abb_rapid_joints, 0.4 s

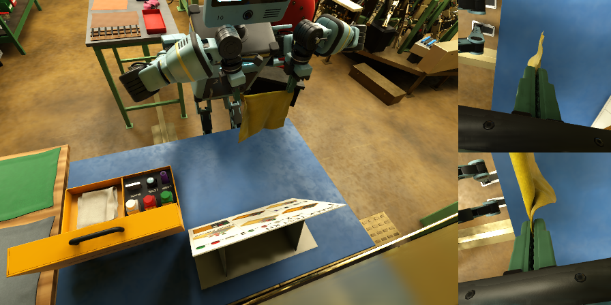R joints 136 34 -68 108 -64 102 -7, 411 -100 289, 0 21 -98, 100 -1 0, 2. L joints 147 33 -83 108 120 -103 -12, 409 126 279, 0 1 -100, 100 -1 0, 2. Torso joints 381. Base. Camera 1009 -371 812, -56 24 -80, 33 94 6
T_ROB_R: MoveAbsJ [135.6,33.7,-68.3,107.8,-63.8,101.8,-6.7], vmax, fine, tool0;
T_ROB_R: g_MoveTo 2.2;
T_ROB_L: MoveAbsJ [146.9,33.4,-83.3,107.5,119.6,-103.3,-11.7], vmax, fine, tool0;
T_ROB_L: g_MoveTo 1.8;
Set_torso [381.1];
Set_base [0.0,0.0,0.0];

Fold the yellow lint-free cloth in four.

T_ROB_R: MoveAbsJ [132.5,35.6,-69.2,114.1,-66.1,98.6,-4.2], vmax, fine, tool0;
T_ROB_R: g_MoveTo 5.0;
T_ROB_L: MoveAbsJ [144.4,34.6,-84.0,112.0,117.6,-100.8,-9.6], vmax, fine, tool0;
T_ROB_L: g_MoveTo 0.7;
Set_base [0.0,-0.1,0.0];
